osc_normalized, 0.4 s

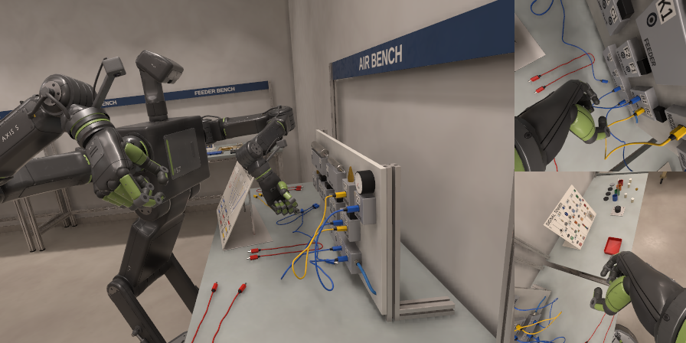R 410 -446 412, 45 54 -71, 45 -83 -34, 14, tips 17 26 106, 17 67 108, 7 43 75, -10 40 66, -21 39 60. L 484 -12 205, 73 -44 -52, 11 -67 73, 15, tips 17 -26 107, 17 -68 108, 6 -43 74, -10 -40 66, -22 -39 60. Base. Camera 753 -809 554, -42 87 -25, 91 41 -11

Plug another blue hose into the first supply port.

[-0.004, 0.015, 0.007, -0.004, -0.001, 0.000, 0.71, 0.000, 0.000, 0.000, 0.000, 0.000, 0.000, 0.000, 0.000, 0.000, 0.000, 0.000, 0.000, 0.000, 0.000, 0.000, -0.003, 0.013, 0.002, -0.004, -0.001, 0.000, 0.68, 0.000, 0.000, 0.000, 0.000, 0.000, 0.000, 0.000, 0.000, 0.000, 0.000, 0.000, 0.000, 0.000, 0.000, 0.000, 0.120, -0.263, 0.000]
